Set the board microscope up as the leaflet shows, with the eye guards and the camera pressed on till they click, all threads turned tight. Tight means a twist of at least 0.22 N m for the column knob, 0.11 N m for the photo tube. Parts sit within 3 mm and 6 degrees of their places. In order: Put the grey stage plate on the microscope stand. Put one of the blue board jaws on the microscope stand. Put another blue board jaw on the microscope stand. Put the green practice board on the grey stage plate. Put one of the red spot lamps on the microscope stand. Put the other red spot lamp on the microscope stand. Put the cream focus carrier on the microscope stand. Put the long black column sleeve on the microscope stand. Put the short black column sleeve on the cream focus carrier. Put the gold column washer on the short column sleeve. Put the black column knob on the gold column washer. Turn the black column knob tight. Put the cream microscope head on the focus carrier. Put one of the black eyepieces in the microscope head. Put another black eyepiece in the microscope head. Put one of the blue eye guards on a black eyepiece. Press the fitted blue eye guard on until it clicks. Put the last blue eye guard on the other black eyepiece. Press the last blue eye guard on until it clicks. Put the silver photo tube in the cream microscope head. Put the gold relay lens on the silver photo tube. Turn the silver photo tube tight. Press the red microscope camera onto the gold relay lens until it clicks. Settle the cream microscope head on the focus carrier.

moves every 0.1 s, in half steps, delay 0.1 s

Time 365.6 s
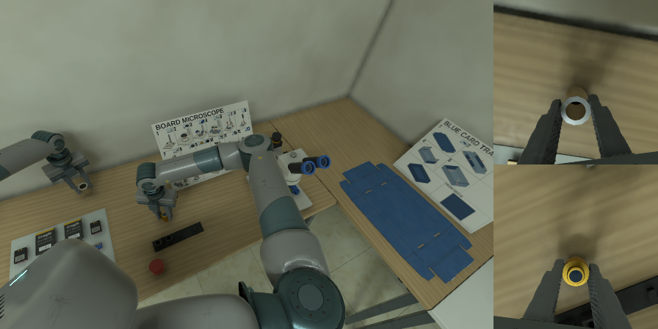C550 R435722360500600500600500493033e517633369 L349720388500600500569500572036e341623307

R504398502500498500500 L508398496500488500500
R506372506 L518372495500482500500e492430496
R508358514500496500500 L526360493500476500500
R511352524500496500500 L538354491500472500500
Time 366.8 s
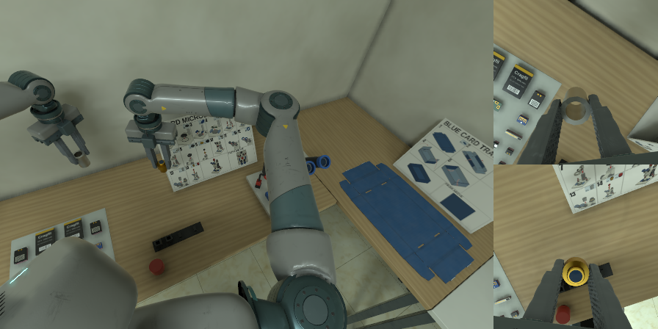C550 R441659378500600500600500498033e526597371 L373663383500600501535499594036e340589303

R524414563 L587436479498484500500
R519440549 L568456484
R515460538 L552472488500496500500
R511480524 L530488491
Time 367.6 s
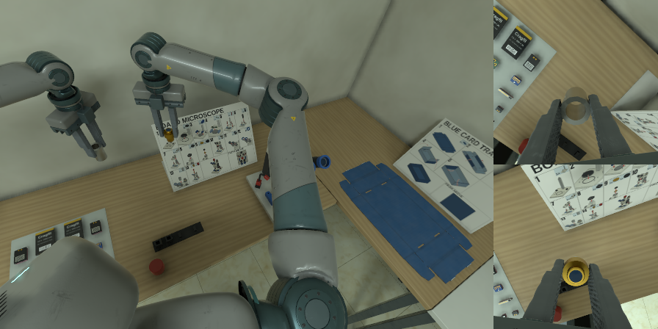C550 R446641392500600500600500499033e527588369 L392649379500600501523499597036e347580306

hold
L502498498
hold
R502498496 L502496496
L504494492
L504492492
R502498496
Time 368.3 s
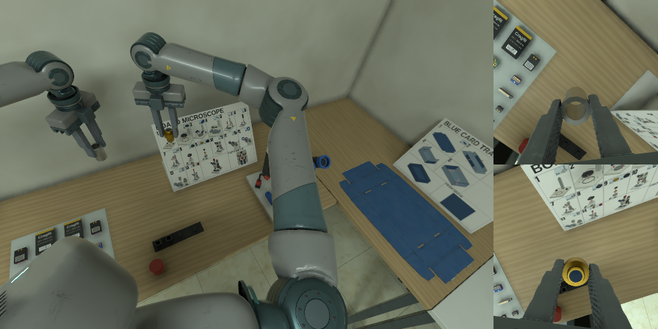C550 R446641392500600500600500499033e527588369 L392649379500600501524499597036e347579306

L504496496
hold
hold
B500499500
B499493498
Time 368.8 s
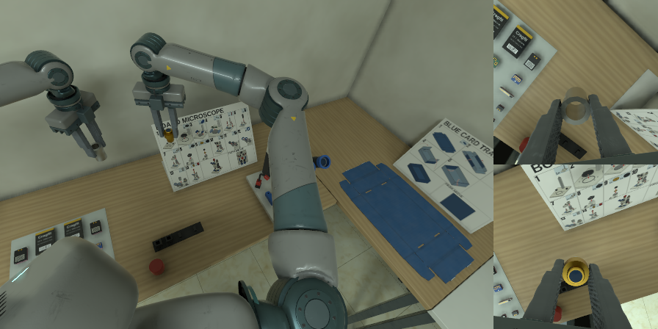C550 R446641392500600500600500499033e527588369 L392649378500600501523499597036e347579306

B498483494
B496472491
B494462488
B492453485
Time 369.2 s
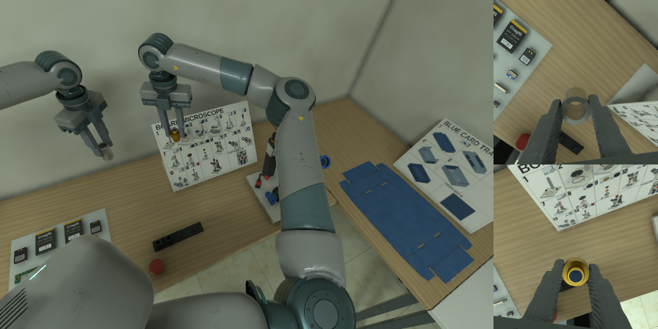C550 R454641393501600500600499498033e536588369 L400649380501600501525499597036e354579309

B492446482
B491441481
B490437480
B489434478
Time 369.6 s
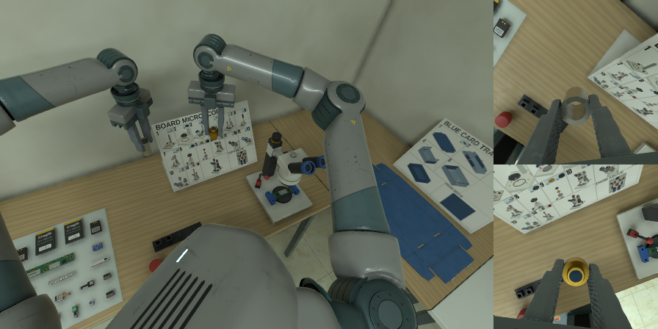C550 R486641397500600500600500492033e566588369 L431648387500600501530499595036e381579318

B489432477
B489433478
B490435479
B491440480
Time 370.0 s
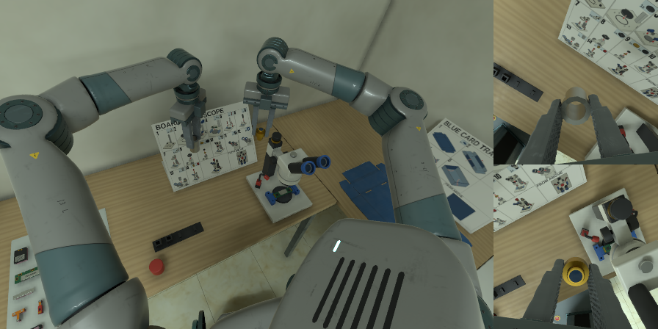C550 R526641400500600500599500486033e603588366 L470649393500600501536500593036e415579327

B492446482
B492453485
L494498496500500498500 B494462487
L494498496 B496471490
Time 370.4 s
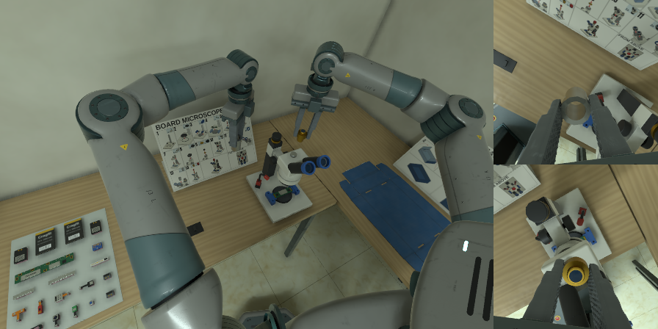C550 R562641400499600500598501480033e639588361 L507649397500600500541500591036e449579334

B497482494
B499492498
hold
hold
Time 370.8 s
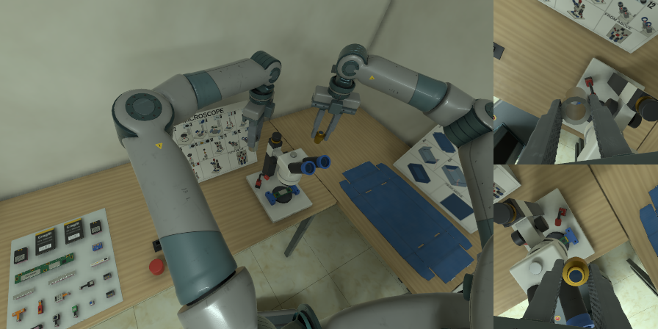C550 R572641399499600500598501479033e645588360 L516649397500600500543500590036e455580335

hold
hold
hold
R512482502
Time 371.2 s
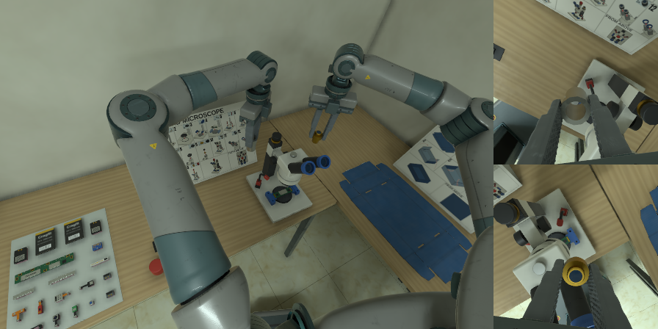C550 R570641400500600500598500479033e645588361 L514649397501600500543499590036e455580335

R518468509 L502496498
R535446523 L514488498500498500500
R555434536 L534478495
R578424550e517450481 L572472492500494500500
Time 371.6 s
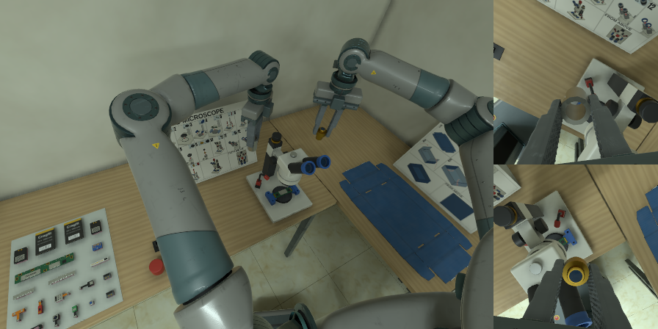C550 R573637401500600500598500479033e646586360 L515648397500600500543499590036e456579335

R592422557e517446479 L606474491500490500500
R602422563e511450482 L636482488502486502500
R602430563e505454482 L648490488502486502500
R590446559e498464486 L638500488502488500500
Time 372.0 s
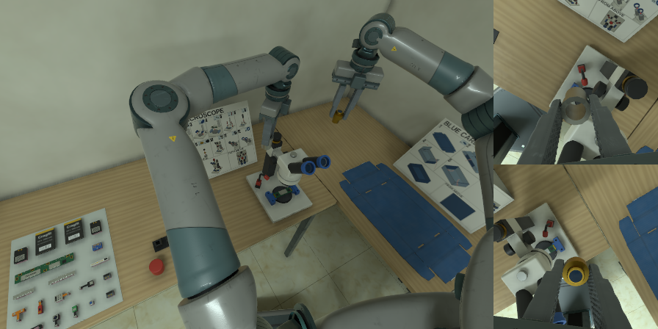C550 R587624411500600499598500479033e650578357 L530644396500600500538500593036e466576340

R576460550 L616510491500490500500
R555476536 L576520492
R539486525 L542526493500496498500
R520494513 L514520496
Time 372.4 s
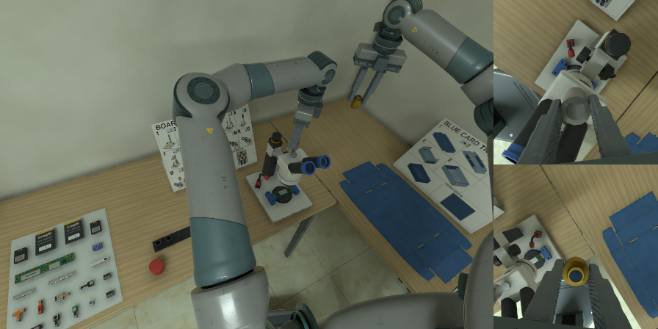C550 R601617420499600499598501479033e651572354 L551646395499600501532500595036e482575345

R508496504
hold
hold
hold
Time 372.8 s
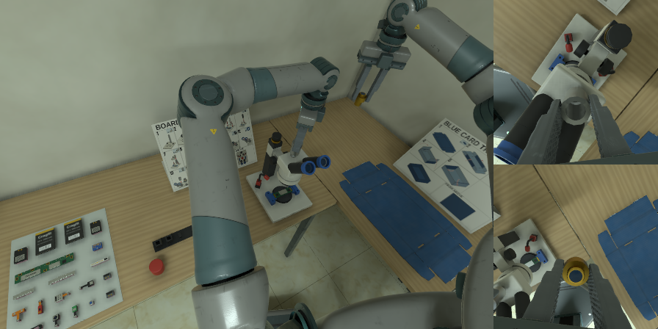C550 R604616422500600500598500479033e651572354 L553649394500600501531499595036e483577346

hold
L500498498
hold
R494498496 L498498498
hold
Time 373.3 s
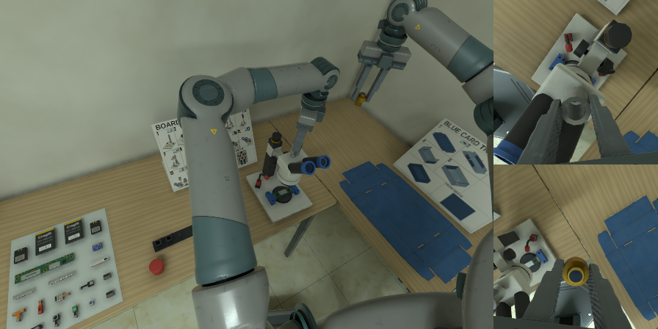C550 R604616422500600500598500479033e651573354 L553649395500600501531499595036e483577346

hold
hold
L498496496
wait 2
L498498496
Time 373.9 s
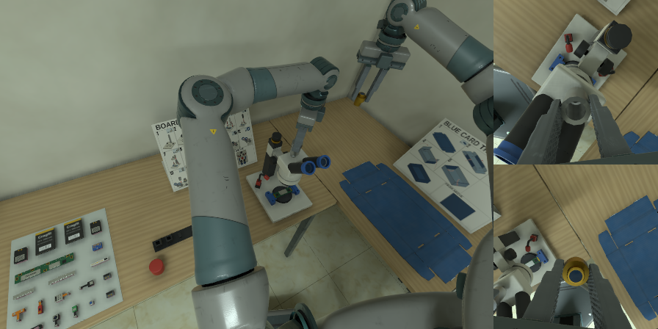C550 R604616422500600500598500479033e650573354 L553648394500600501531499595036e483577346

L498500496
hold
L498500496
L498502496
L498504496
L500508498
